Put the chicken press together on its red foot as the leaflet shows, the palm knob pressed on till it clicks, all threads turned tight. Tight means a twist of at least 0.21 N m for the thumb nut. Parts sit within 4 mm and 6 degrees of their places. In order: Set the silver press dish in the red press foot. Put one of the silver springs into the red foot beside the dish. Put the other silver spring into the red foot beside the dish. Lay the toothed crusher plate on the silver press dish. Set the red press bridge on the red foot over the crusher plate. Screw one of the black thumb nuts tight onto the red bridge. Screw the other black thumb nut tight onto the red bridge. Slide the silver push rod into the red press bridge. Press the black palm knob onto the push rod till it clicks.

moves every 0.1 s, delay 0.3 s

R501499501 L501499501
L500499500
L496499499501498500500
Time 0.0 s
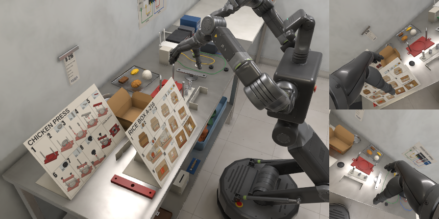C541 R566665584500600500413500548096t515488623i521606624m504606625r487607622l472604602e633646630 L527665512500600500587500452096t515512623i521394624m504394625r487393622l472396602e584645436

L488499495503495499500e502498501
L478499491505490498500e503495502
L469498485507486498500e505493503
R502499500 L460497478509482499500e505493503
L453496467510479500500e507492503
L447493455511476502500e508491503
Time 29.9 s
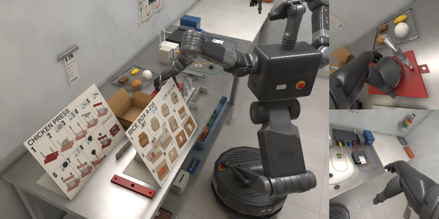C541 R637665667500600500483500599096t515488623i521606624m504606625r487607622l472604602e715646643 L507752593500600500599500489096t516521619i521385619m504387622r488391620l472394601e534652531

Lt502499500i500502502r500499499
L501493501i500501501
L501483501
L503475503500502500500
L506472507501505499500
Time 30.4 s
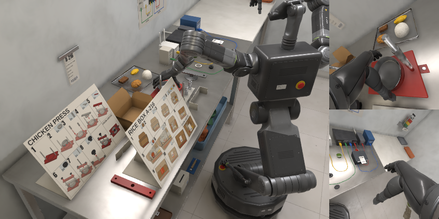C541 R637665667500600500483500599096t515488623i521606624m504606625r487607622l472604602e715646643 L507752593500600500599500489096t515524617i521383617m504382618r488382615l472385595e534652531

L513469515503511498500
L518464524504516497500e515493483
L524460530505519496500e507508476
L527459533505520495500e501515478
L528458535505520495500e499511487
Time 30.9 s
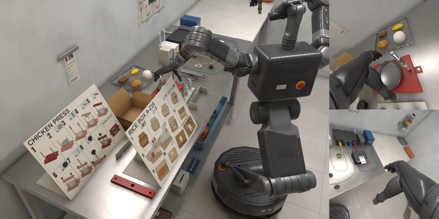C541 R637665667500600500483500599096t515488623i521606624m504606625r487607622l472604602e715646643 L510741597502600502598499480096t515524617i521383617m504382618r488382615l472385595e540646528

L529458536504520496500
L530459537504519496500
L532460537505520495500
L531462537505519495500
L531462537505519495500
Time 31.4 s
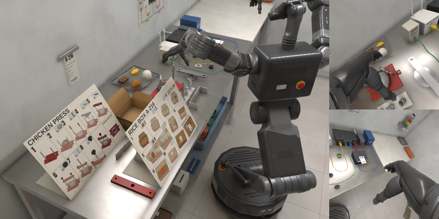C541 R637665667500600500483500599096t515488623i521606624m504606625r487607622l472604602e715646643 L522721613510599507586495450096t515524617i521383617m504382618r488382615l472385595e542649521

L532463537505520495500
L532463537505520495500
L533464538505520495500
L534464539505520496500e487500535
L534466539505520495500e493494536
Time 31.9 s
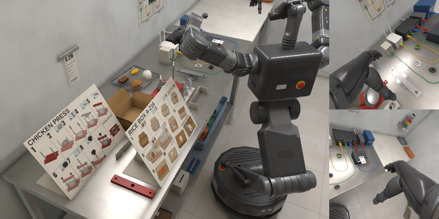C541 R637665667500600500483500599096t515488623i521606624m504606625r487607622l472604602e715646643 L537704630520597509566494425096t515524617i521383617m504382618r488382615l472385595e536653527

L534465539505520495500
L532466538505519495500
L532466538505519496500
L527472533505516496500
L521478526504512497500
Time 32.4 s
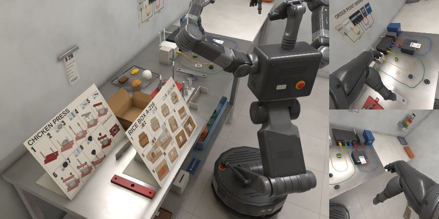C541 R637665667500600500483500599096t515488623i521606624m504606625r487607622l472604602e715647643 L553687649530595508537496407096t515524617i521383617m504382618r488382615l472385595e530652544

L512486515503507498500
hold
hold
L501499499
hold
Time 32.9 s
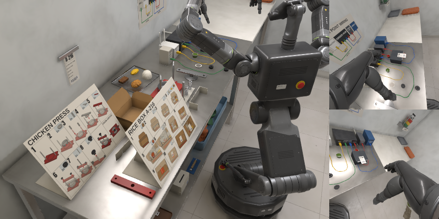C541 R637665667500600500483500599096t515488623i521606624m504606625r487607622l472604602e715646643 L563677661536593506516500401096t515524617i521383617m504382618r488382615l472385595e532647559

B499501501
B493506507
B484515516
B473525526
B464533534
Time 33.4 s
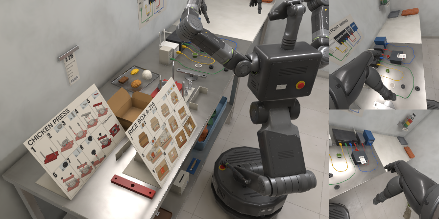C541 R636665667500600499482501598096t515488623i521606624m504606625r487607622l472604602e713646642 L562677661536593506517500401096t515524617i521383617m504382618r488382615l472385595e531647557

B456539541
B453542544
B452542545
B454540544
L504499504499500500500 B458537540
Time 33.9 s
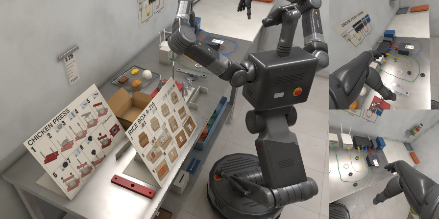C541 R609665640500600500470500595096t515488623i521606624m504606625r487607622l472604602e690646627 L537676625535593511529500404096t515524617i521383617m504382618r488382615l472385595e520647519

B466531533
B474523524
L502500503 B485514515
B493507507
B495509508
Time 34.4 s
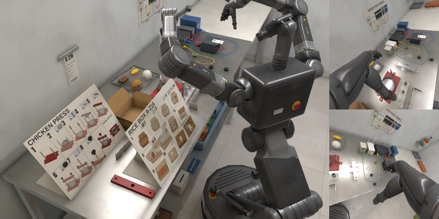C541 R587664612500600500459500591096t515488623i521606624m504606625r487607622l472604602e670647611 L517676588534593515541500409096t515524617i521383617m504382618r488382615l472385595e514646485

B489519516
B481533527
B473543536
B468551543
B466554546
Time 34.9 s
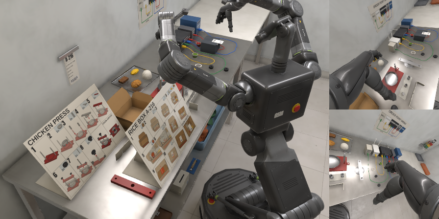C541 R577666603500600499453501589096t515488623i521606624m504606625r487607622l472604602e657647601 L509677575532593516546499411096t515524617i521383617m504382618r488382615l472385595e510647465

B466554545
B467552544
B471546540
B477538533
B483528523
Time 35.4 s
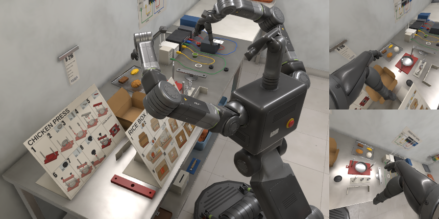C541 R548665566500600500441500581096t515488623i521606624m504606625r487607622l472604602e632646582 L485677528531593522558500419096t515524617i521383617m504382618r488382615l472385595e503647428

B491516513
hold
hold
hold
hold
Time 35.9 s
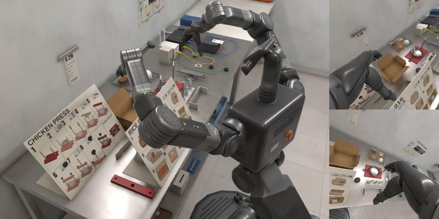C541 R534664543500600501434500575096t515488623i521606624m504606625r487607622l472604602e614647565 L474676499528593525566500425096t515524617i521383617m504382618r488382615l472385595e502646398

hold
hold
hold
hold
hold
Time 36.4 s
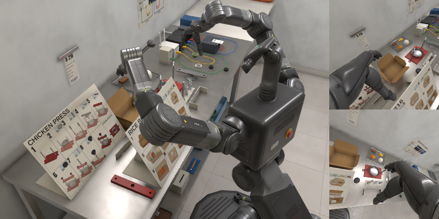C541 R534665544500600500434500575096t515488623i521606624m504606625r487607622l472604602e613646564 L474677501528593524565500424096t515524617i521383617m504382618r488382615l472385595e501647398

hold
hold
hold
Ri499500500m500493500r500499500
Ri497500500m500467494r500480501l501492504
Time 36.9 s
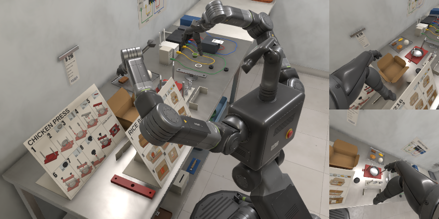C541 R534665545500600500434500575096t515488623i521606624m504606625r487607622l472604602e613647564 L475676501528593524565500424096t515524617i521383617m504382618r488382615l472385595e501647398

Ri495500500m501445473r501448487l503463506
Ri495500500m502449457r502437457l507439486
Rm502472461r502458447l506447460
Rr502486461l505473456
Rm500497492r501499487l501496474
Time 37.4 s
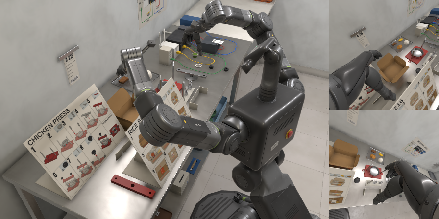C541 R534665545500600500434500575075t515488623i516605624m505552600r488554607l474565607e613646564 L475677501528593524565500424096t515524617i521383617m504382618r488382615l472385595e501647398

Rm500500494r500500498l500500491
Rr500500498
Rr500501497l500500498
Rr500500498l500500498
Rr500500498
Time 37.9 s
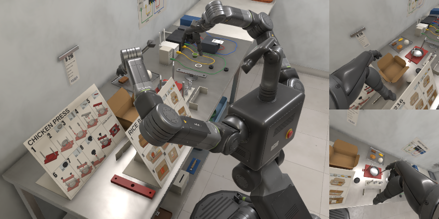C541 R534665544500600500434500575072t515488623i515605624m506543576r490540569l479539563e613646564 L474677501528593524565500424096t515524617i521383617m504382618r488382615l472385595e501647398

Rr500500499l500500498
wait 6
R503507506500501501500t500503501i500491502e507500503
R504517513499501502500t500509502i500486502e514502508
R506531523497503504500t500511501i500484501e521512518
R507540530496505507500t500511500i500488500
R508548535495507509500t500510500i500489500 L502499501
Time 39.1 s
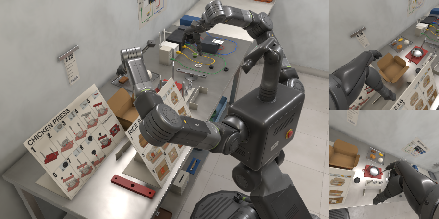C541 R534665545500600500434500576070t515488623i515603624m506544574r490540566l478539560e614646565 L474677501528593524565500424096t515524617i521383617m504382618r488382615l472385595e501647398

R508550536495508510500t500511500i500488500
R508550535494508511500t500512500i500490500e527544528
R508550535493508511500t500511500i500495500
R508550535493509512500t500510500i500497500
R509550536493509512500t500507499i501489498m500500499r500500499l500501499
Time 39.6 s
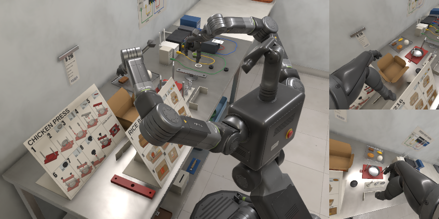C541 R536685558489599494441498581042t515505625i515581626m506544574r490540566l478539560e625657576 L475677501528593524565500424096t515524617i521383617m504382618r488382615l472385595e501647398

R509550536494509512500t500499500i500499500m500500501r500501500l500501500
R509550536494509512500t500499500i499500500m500500501r500500501
R508551535494509511500t500501500i499505501m500500501r500500501
R508551534494508511500t500502500
R508550534495507510500
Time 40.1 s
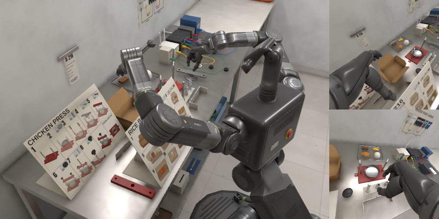C541 R539708575469594486454498589023t515518624i516570625m506544574r490540565l478539559e639678585 L475676501528593524565500424096t515524617i521383617m504382618r488382615l472385595e501647398

R507548532495507509500
R506539527496505507500e515520498
R505527519498504504500
R503514510
R502505503500501501500
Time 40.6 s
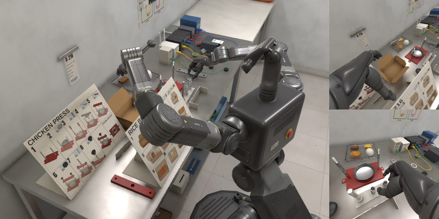C541 R541732591452586483466499594026t515518624i515575626m506544575r490540566l478539560e652695587 L475676501528593524565500424096t515524617i521383617m504382618r488382615l472385595e501647398

hold
hold
hold
hold
hold
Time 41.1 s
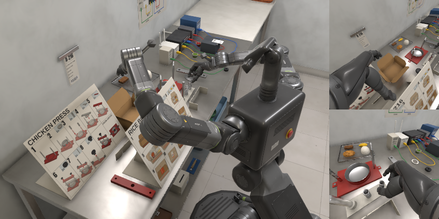C541 R542740596448584483469500595026t515518624i515575626m506544575r490540566l478539560e654698586 L475676501528593524565500424096t515524617i521383617m504382618r488382615l472385595e501647398

R501498499
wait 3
R500505500t500503500i500496500
R499511500t500505500i500494500
R499515500500499499500i500494500
R500512500t500504500i500494500
R500508500t500504500i500494500
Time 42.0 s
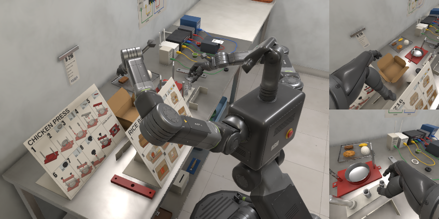C541 R542741596448584483469500595023t515520624i515573626m506544574r490540566l478539560e654698586 L475676501528593524565500424096t515524617i521383617m504382618r488382615l472385595e501647398

Rt499504500i500494500
R501501500t499504500i500493500
Rt500505500i501493500
R501500500t500505500i501493500
Rt500501500i500497499
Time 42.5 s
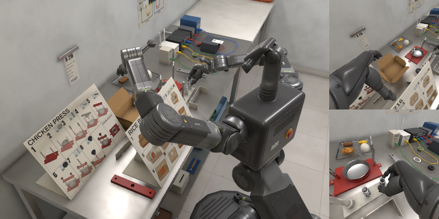C541 R542745596449584482468500595012t515526624i515564626m506544574r490540566l478539560e653701586 L475676501528593524565500424096t515524617i521383617m504382618r488382615l472385595e501647398

Rt501506498i501492497m500500499r500500499l501500499
Rt501512496i502488495m500500497r500500497l501500497
Rt501516495i502486495
Rm500500497r500500497
Ri502486495m500500497r500500497l501500498
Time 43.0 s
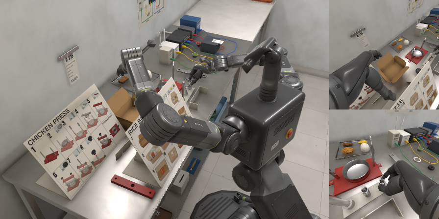C541 R542746596449584482468500595008t515528625i516559626m506544574r490540566l479540559e653701586 L475676501528593524565500424096t515524617i521383617m504382618r488382615l472385595e501647398

R501493499t502514496m500500497r500500497l501500498
R501484499m500500497r500500497l500500498
R499470500m500500497r500500497l500500498
R496458500
R489449501m500500497r500501497l500501498
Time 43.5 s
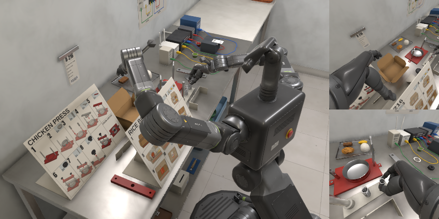C541 R542745596449584482468500595007t515529624i516559625m506544569r490540561l479540555e653701586 L475676501528593524565500424096t515524617i521383617m504382618r488382615l472385595e501647398

R482444503
R476443506499501500500m500500497l500501498e473472501
R473445511
R469449517m500501498r499501499l500501499
R466455524499500500500
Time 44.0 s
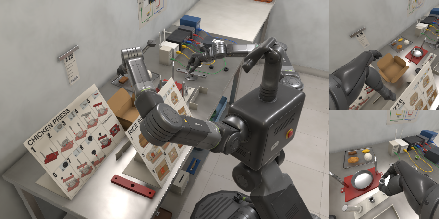C541 R537724597449584482468500595007t515529624i516559625m506544565r491541557l479541552e650693587 L475676501528593524565500424096t515524617i521383617m504382618r488382615l472385595e501647398

R466466529499500501500
R471481531499500501500m500500499r500502499
R480495525
R491503514500501501500
R499506504
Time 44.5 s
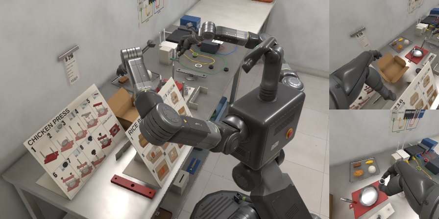C541 R521703607449584481468503595008t515529624i516559625m506545563r490542556l478542551e633682586 L475677501528593524565500424096t515524617i521383617m504382618r488382615l472385595e501646398

hold
hold
hold
hold
hold
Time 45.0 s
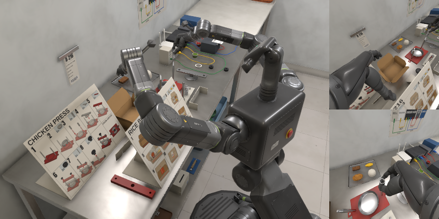C541 R517704612448583481469503595008t515529624i516559625m506545563r490543556l478542551e626683585 L475676501528593524565500424096t515524617i521383617m504382618r488382615l472385595e501646397

hold
R502499500
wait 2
R500499500500500499500
R500500499
R500504499501500499500
R501510499
R501515500
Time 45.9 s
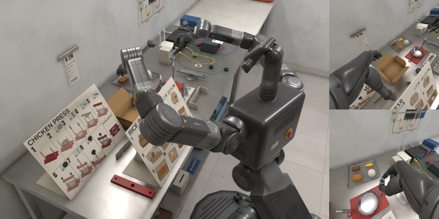C541 R517705612448583481469503595008t515529624i516559625m506545562r490543556l478542551e626683585 L475676501528593524565500424096t515524617i521383617m504382618r488382615l472385595e501646397

R501516500
R501516500
R502515499
R502509499
hold
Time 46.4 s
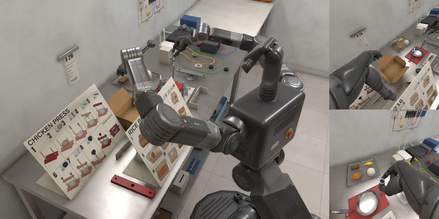C541 R517710612449584481469502595008t515529624i516559625m506545562r490543556l478542551e626685585 L475676501528593524565500424096t515524617i521383617m504382618r488382615l472385595e501646397

hold
R501507500
R501516500
R501528500
R501534499
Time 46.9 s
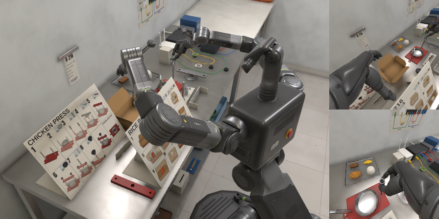C541 R517714612449584482469502595008t515529624i516559625m506545562r490543556l478542551e627687585 L475676501528593524565500424096t515524617i521383617m504382618r488382615l472385595e501646397

R501540499
R501541499
R501541500
R502538500
R501529500
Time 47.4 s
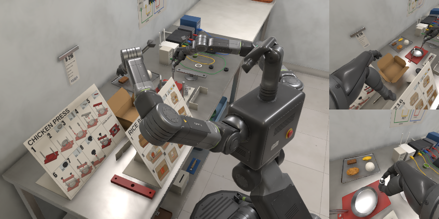C541 R517727612449584481469502595008t515529624i516559625m506545562r490543556l478542551e628693586 L475677501528593524565500424096t515524617i521383617m504382618r488382615l472385595e501646397

R501520500
R501509499
hold
hold
hold
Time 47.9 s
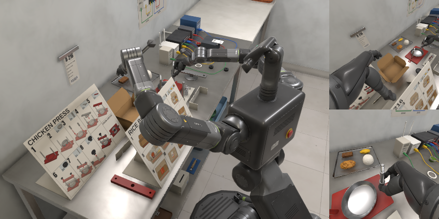C541 R517744612449584481469502595008t515529624i516559625m506545562r490543556l478542551e628701586 L475676501528593524565500424096t515524617i521383617m504382618r488382615l472385595e501646397

R501498500t501507499i501493498
Rt500499500i500499500
R501497500i500501500
Rt500499500i500502500
R501498500t500499500i500502500
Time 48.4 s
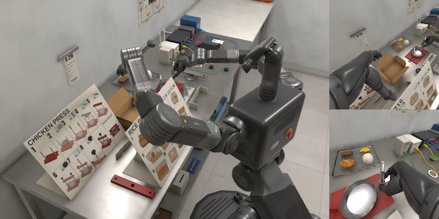C541 R517744612449584481469502595008t515529624i516559626m506545562r490543556l478542551e628701586 L475676501528593524565500424096t515524617i521383617m504382618r488382615l472385595e501646397

Rt500498500i499503500
Rt500492500i499511500m500499504r500498504l500498502
Rl501498503
Rt500496500m500499508r500498507l501498505
Rt501500500m500500505l500500504
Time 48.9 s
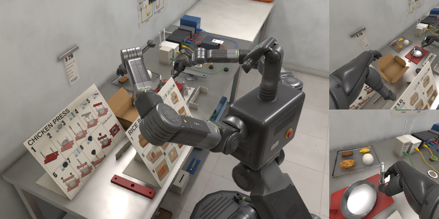C541 R517744612449584482469502595012t515526624i515562626m506545562r490543556l478542551e628701586 L475676501528593524565500424096t515524617i521383617m504382618r488382615l472385595e501646397

Rt500502500m500500504l500500502
R506492501t500498500i500503499m500500502r500500502l500500502
R511483503t500498500m500500502r500500502
R518474503500497500500i500502500m500500502r500500502l500500502
R523472499500494500500m500500503r500500502
